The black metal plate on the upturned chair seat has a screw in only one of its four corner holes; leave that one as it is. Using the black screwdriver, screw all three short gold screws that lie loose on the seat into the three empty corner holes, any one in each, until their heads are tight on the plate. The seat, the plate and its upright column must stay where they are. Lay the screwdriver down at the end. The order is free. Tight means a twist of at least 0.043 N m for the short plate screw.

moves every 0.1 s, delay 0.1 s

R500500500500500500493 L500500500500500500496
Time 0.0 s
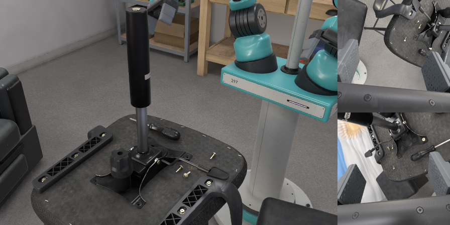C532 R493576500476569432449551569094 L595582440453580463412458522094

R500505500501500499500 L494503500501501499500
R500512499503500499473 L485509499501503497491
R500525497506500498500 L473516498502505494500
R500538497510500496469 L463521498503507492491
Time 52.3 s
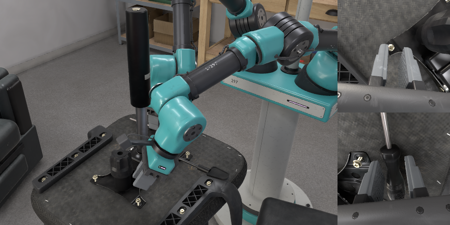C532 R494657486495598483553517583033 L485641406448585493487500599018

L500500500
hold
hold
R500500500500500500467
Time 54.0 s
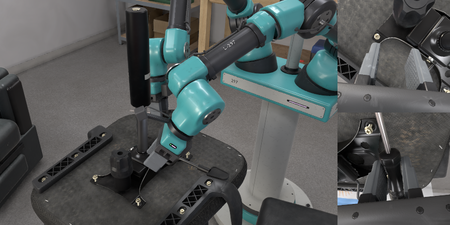C532 R496640481513596475554515583024 L493631416440580500513509599039

R514465465489498477500 L526470531494523506500
R515463462487497475500 L526469532493524506507
R514467465488497477500 L526468532493525507500
R510474473491498482500 L527468533493525507500
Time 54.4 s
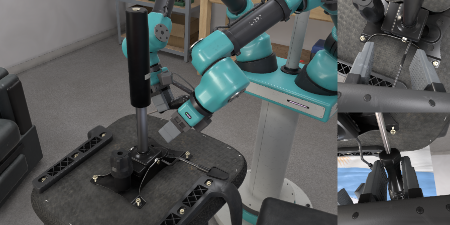C532 R503625466544581461555510583024 L504618430435575513544523587054

R506485485495499489500 L527470533493525506500
R502494495 L526470535493525506500
L516482536494523506500
L502497538495520506500
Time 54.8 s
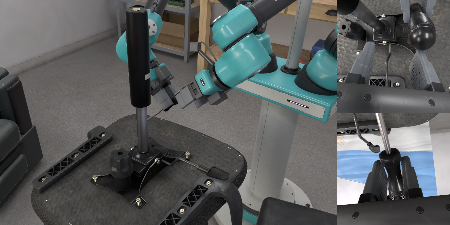C532 R505619460555571457555508583024 L515605444435571528568537563054

L491510532497514504500
L487515519
L489512508
L495506503
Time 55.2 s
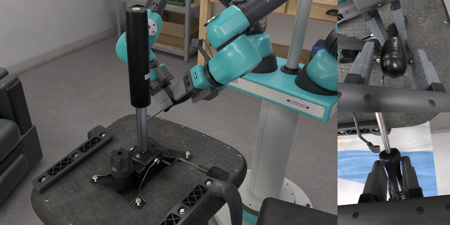C532 R505619460555571457555508583024 L511610456438570535576543550054

R500500500
hold
L500500500500500500493
L498502501
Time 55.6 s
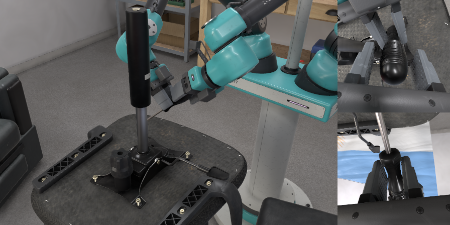C532 R505620460555571457555508583024 L511610456437570535576543550052

L495504503500500500494
L494505504
L496504503
L498502501
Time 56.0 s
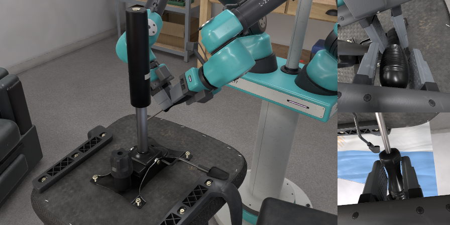C532 R505620460555571457555508583024 L509612457437570535576543550042

hold
hold
L499501500500500500460
L498501501500500500460
L499501501500500500461
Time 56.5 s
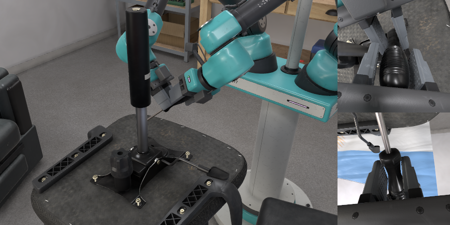C532 R505620460555571457555508583024 L509612457437570535575543550039

hold
hold
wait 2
R500500500500500500515 L499501501
R499499501
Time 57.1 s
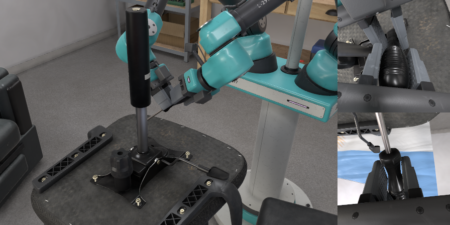C532 R505620460555571457555508583024 L508612457438570535576542550034

R494493505 L504502497500498498500
R487486510500501501506 L509501493500495495500
R476483518502505507500 L509500493499490490500
R466485526504510514504 L506499495498485485500
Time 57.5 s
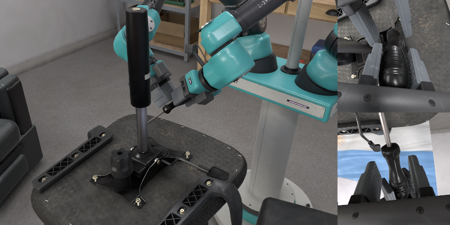C532 R502617462554572456556508583041 L510613456439572533575540553034

R460492530505514519500 L504498496498482483500
R458501532505517522503 L503497496498482483500
R458506532505517523500 L503496497498482483500
R460507530506516522500 L504496498498481481500
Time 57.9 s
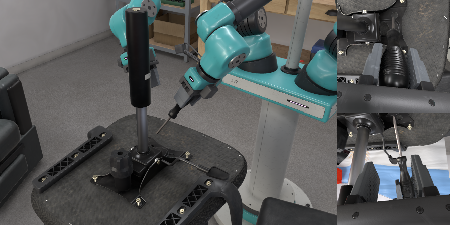C532 R486613475525585454567519571048 L512613454451585519568524569034

R466507526505514519500 L504495497498479479500
R471506522503512516500 L504494498498477478500
R477505518503510513500 L504496498498475476500
R480504516503509511500 L504499498497475476500
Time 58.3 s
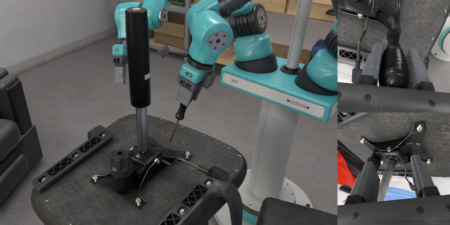C532 R470616486491590458573535558048 L514611453475597506548507587034

R483504514502507510500 L503508499498483483500
R484504513502506509500 L502515500499492492500
R487503510502505507500 L501513500
R490502507501504506500
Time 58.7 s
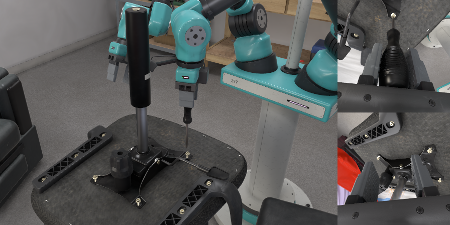C532 R463617492473589463574544552048 L516614453499600500525500597034

R495500504 L499500500500500500500
R499500501500501501500
hold
hold
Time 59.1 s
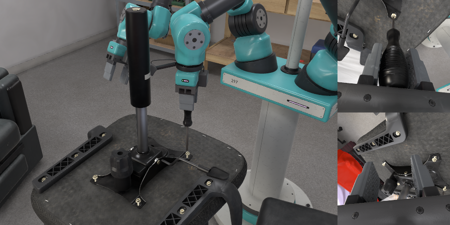C532 R460618494467588465573547549048 L515615453500600500525500597034

hold
L500502500
L500504501501500500500
L500505501
L500504500
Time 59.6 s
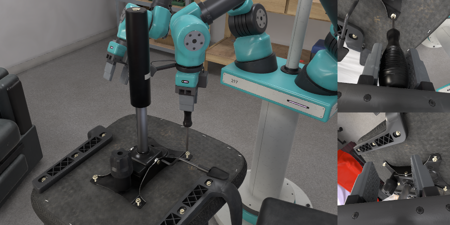C532 R460618494467588465573547549048 L515616453500600501525499597034

L500504500
L500504500
L500500500
hold
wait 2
